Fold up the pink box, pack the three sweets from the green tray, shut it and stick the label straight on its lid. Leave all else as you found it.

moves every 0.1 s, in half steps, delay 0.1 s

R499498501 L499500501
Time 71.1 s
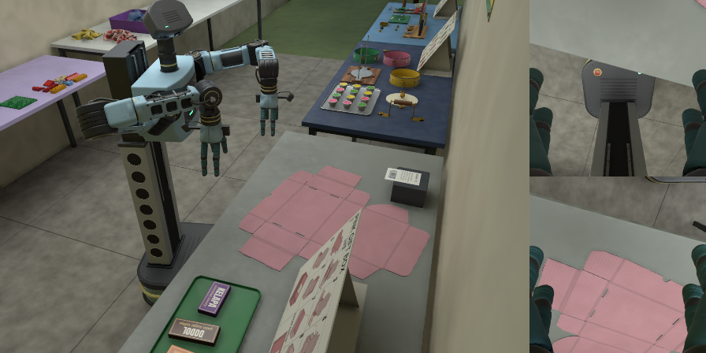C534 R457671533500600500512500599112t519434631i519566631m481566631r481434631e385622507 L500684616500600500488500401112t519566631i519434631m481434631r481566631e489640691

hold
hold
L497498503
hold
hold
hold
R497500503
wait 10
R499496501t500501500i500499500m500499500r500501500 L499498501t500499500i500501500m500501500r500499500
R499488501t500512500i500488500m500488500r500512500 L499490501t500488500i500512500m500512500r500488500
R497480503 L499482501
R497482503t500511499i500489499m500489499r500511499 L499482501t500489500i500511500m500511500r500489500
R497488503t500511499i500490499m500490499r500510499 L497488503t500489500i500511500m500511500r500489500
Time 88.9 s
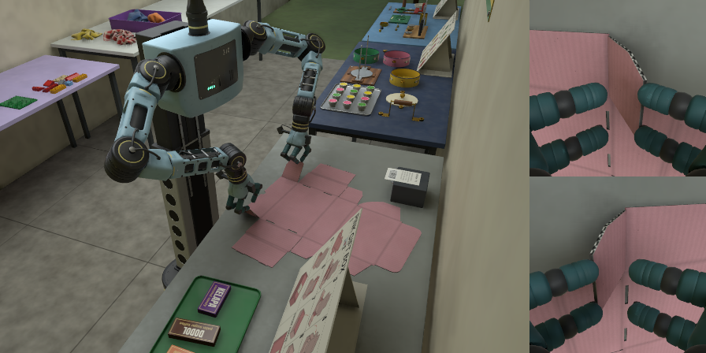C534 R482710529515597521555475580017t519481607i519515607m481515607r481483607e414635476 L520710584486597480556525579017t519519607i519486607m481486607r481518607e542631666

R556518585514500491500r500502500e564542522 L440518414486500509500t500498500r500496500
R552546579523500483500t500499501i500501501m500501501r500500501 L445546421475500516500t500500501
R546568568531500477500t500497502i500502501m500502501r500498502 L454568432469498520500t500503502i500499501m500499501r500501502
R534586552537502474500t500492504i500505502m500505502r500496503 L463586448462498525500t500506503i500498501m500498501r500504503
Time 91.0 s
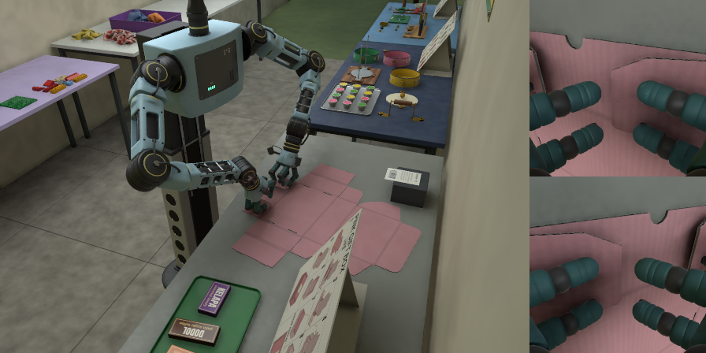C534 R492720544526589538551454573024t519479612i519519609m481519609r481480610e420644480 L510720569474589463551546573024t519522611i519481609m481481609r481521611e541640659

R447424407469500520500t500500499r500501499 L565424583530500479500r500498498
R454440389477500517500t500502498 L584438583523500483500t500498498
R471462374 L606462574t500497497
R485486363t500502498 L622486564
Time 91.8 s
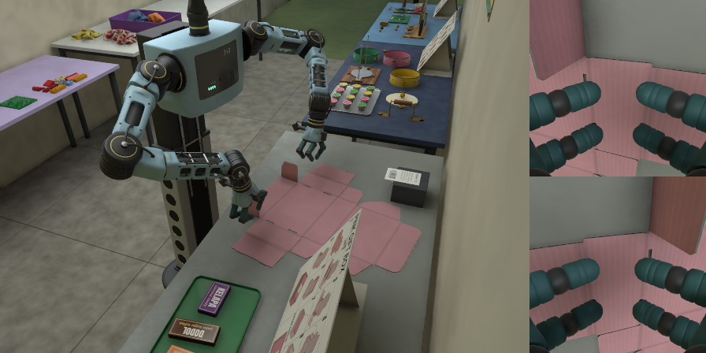C534 R484711507515596522555473579022t519481609i519519609m481519609r481481609e407630475 L541711590485596478555527579022t519519609i519481609m481481609r481520609e540626671

R509568371 L624568541
R506564382e523512502 L612564536
R503544419 L576544526
L540524515
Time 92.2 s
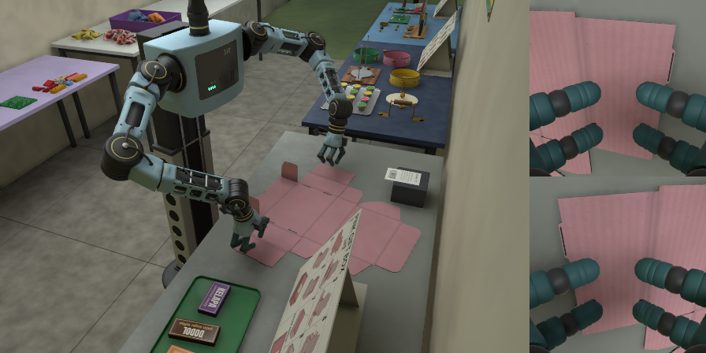C534 R485721488515596523555473579022t519481609i519519609m481519609r481481609e410631475 L560721596484596478555527579022t519519609i519481609m481481609r481520609e541630668

R498506485 L513508506
hold
R499500499
hold
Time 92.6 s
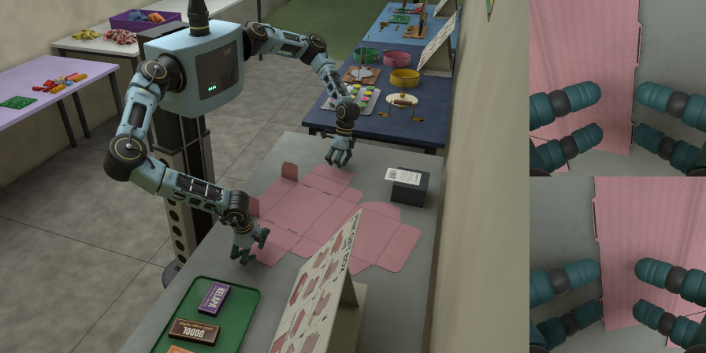C534 R485723484515596522555474579022t519481609i519519609m481519609r481481609e410631475 L563723597485596478555527579022t519519609i519481609m481481609r481520609e542630667

hold
hold
hold
L497498500e504494496
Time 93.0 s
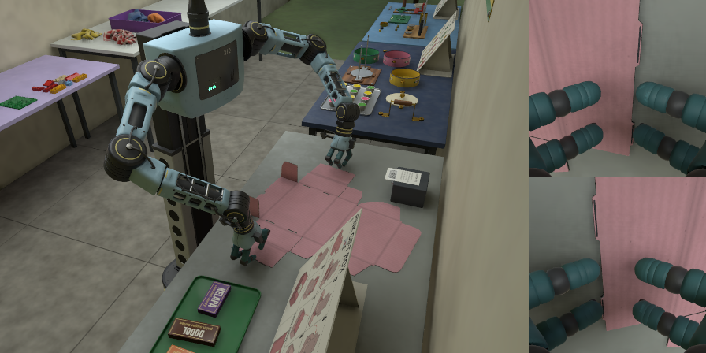C534 R485723484515596522555474579022t519481609i519519609m481519609r481481609e410631475 L564723597485596478555526579022t519519609i519481609m481481609r481520609e542630667

hold
L499500499
L499500499
hold
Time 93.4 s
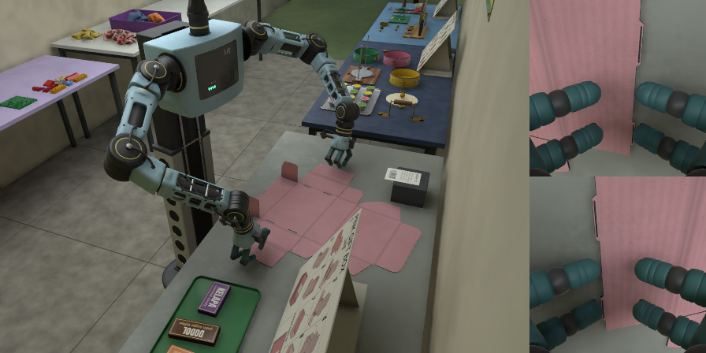C534 R485723484515596522555474579022t519481609i519519609m481519609r481481609e410631475 L563723596485596478555526579022t519519609i519481609m481481609r481520609e542629667

hold
R500518503 L496516502501500501500
R502532507497498500500 L493532499
R507532517 L487532491
R514520523 L482520481
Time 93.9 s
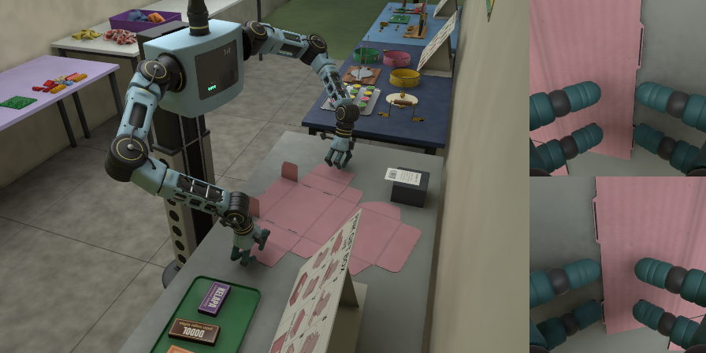C534 R485726484515597521555474579022t519481609i519519609m481519609r481481609e412633475 L563726596485596479555526579022t519519609i519481609m481481609r481520609e542631665

R511508521 L485506481
R508500515501500499500
R505494512508500494500r500502500 L491496489493500505500
R506488511516500488500t500503500 L492488490485500511500t500497500r500497500
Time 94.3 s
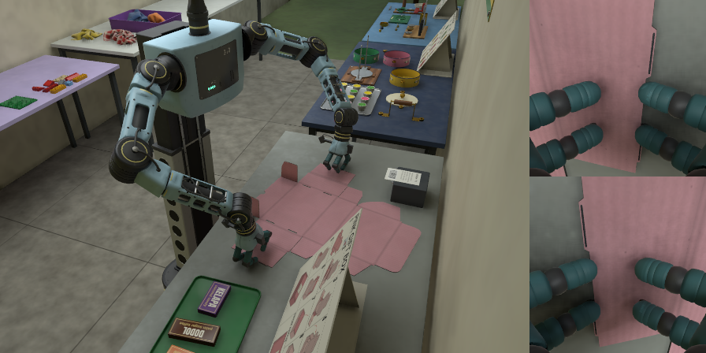C534 R486727486515597520555475580024t519479609i519519609m481519609r481478609e413634476 L562727595485597479555526579024t519521609i519481609m481481609r481522609e542632664

R505482510525500484500r500504499 L491482492477500517500r500496500
R505474510529500480500t500505499 L491474492471500520500t500495500r500495500
R505466512527500482500t500506498r500507498 L491466489471500517500t500494498r500494499
R508462518523500483500t500507498r500508497 L489460485475500516500t500492497r500492498
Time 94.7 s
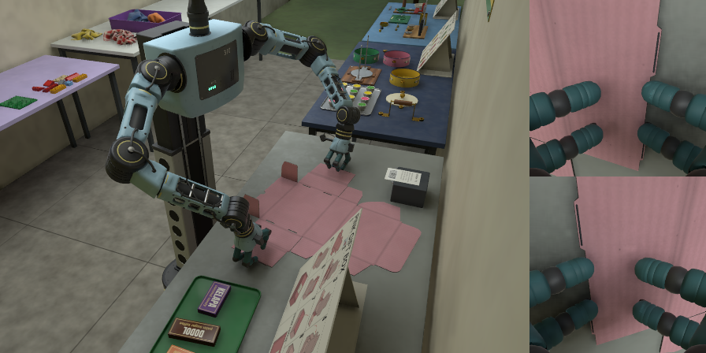C534 R487724486522592532553462576026t519477611i519519609m481519609r481477611e409633476 L561724594477592469552538576026t519524611i519481609m481481609r481524611e541631667

R513458522516500488500t500508497 L485458481r500491497
R517456529t500509497r500509496 L479456473489500506500t500491496r500490496
R523456537t500509497r500510496 L474456466t500490496
R526460542t500508498 L469460459r500491497
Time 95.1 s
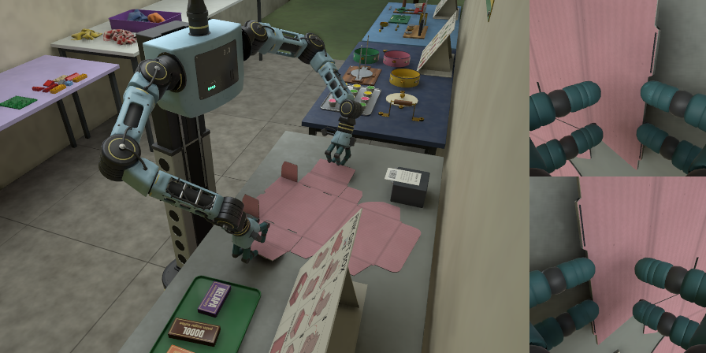C534 R487717488527588538550453573023t519480609i519519609m481519609r481479609e406631475 L561717593474589462550547573023t519521609i519481609m481481609r481521609e540629670

R525474538t500506499 L474474463t500493499
R516490525500500500500t500503501 L483490477499500501500
R492504490492500506500r500501501 L506506511510500495500t500499501r500499501
R478512459481500512500t500498503r500499502 L529512537520500486500t500502502r500502503
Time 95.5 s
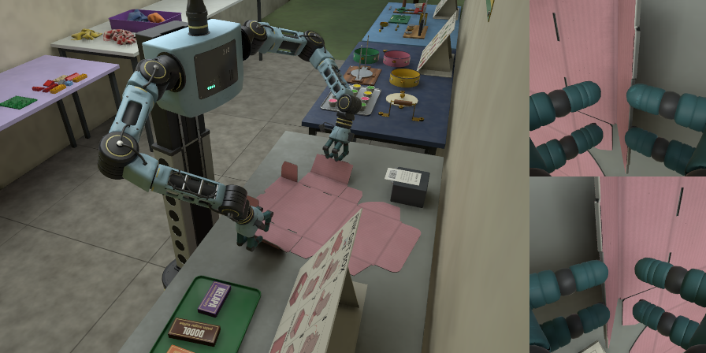C534 R490712492527588538550453573015t519487606i519519609m481519609r481487606e407630475 L558712589473588461550547572015t519512606i519481609m481481609r481512606e541628670

R498512442475500516500t500496503r500497503 L554512524523500483500t500504503r500504504
R535502440475502516500t500496502r500496502 L569502489523500483500t500505502r500505503e524504452
R578496449481502512500t500496501r500495502 L575494444518500486500t500504501r500505501
R610494459485502511500r500496501e619516508 L577494411515500489500t500503501
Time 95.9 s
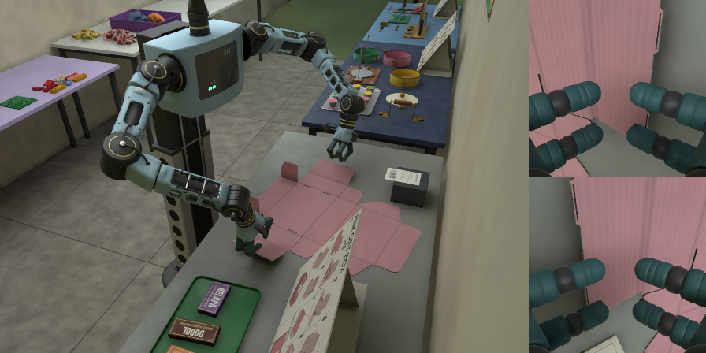C534 R491714483520594528553466577019t519483609i519519609m481519609r481484609e413631474 L566714591480594472554535577019t519517609i519481609m481481609r481516609e543629664

R626504476488500508500e633520520 L569504390511500491500
R627516496489500506500e638522532 L552518382510500492500
R615538525e626530546 L518540384
R592556547 L490556397
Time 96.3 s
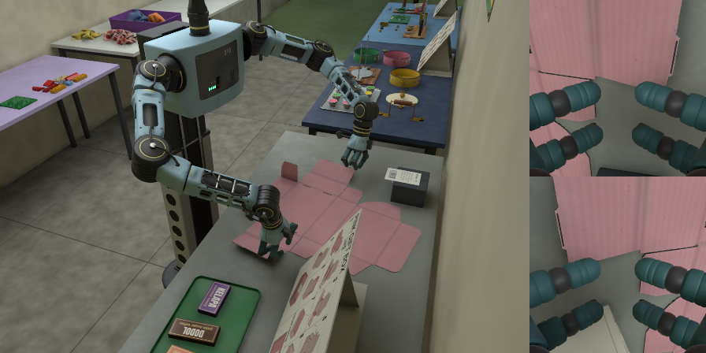C534 R510715479515596523555473579021t519481609i519519609m481519609r481481609e433634478 L577715575483596478555528579021t519519609i519481609m481481609r481519609e548634645

R561550546 L479548427501498496500
L482530460
L491510484
hold
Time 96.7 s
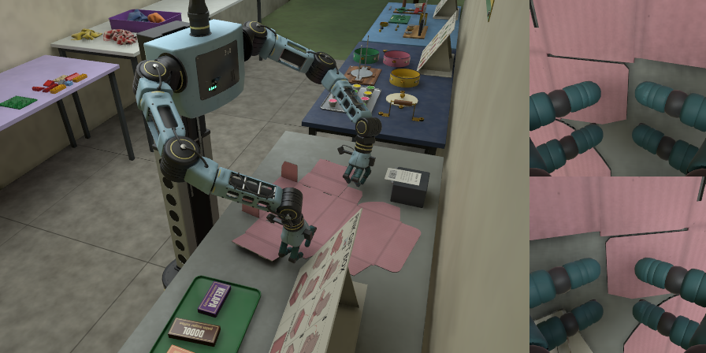C534 R520722485514597522555474579021t519481609i519519609m481519609r481481609e442638483 L575722564484597479555526579021t519519609i519481609m481481609r481519609e547638635

hold
hold
R500520503 L497520497
R502536507 L494536495
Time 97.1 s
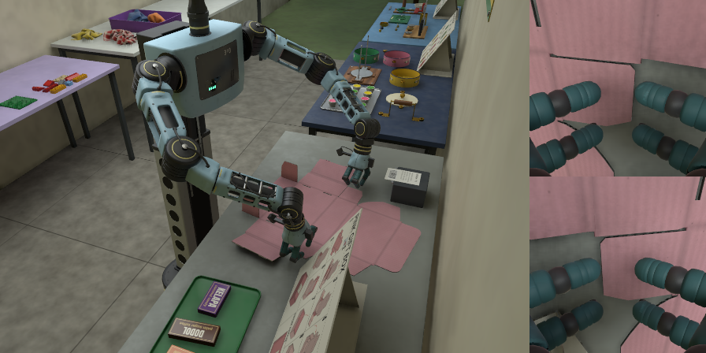C534 R520723485515597521555474579021t519481609i519519609m481519609r481481609e443638484 L574722563485597479555526580021t519519609i519481609m481481609r481519609e547638635

R506536514 L488536486
R511522521 L483522480
R511508518 L486508482
R506500514 L489500488
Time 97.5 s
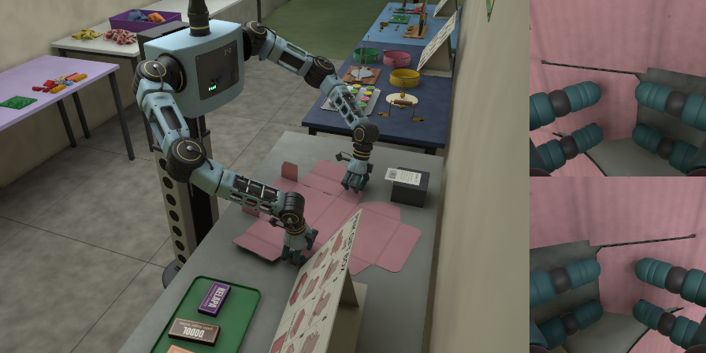C534 R521727486514597521555475579022t519481609i519519609m481519609r481481609e445641486 L573727561485597479555526580022t519519609i519481609m481481609r481519609e545640632

R505492512t500501500r500501500 L491492489t500499500
R505482512 L490482491r500498500
R506470514r500503499 L491470489
R508458515t500504498 L489458488t500496498r500496499
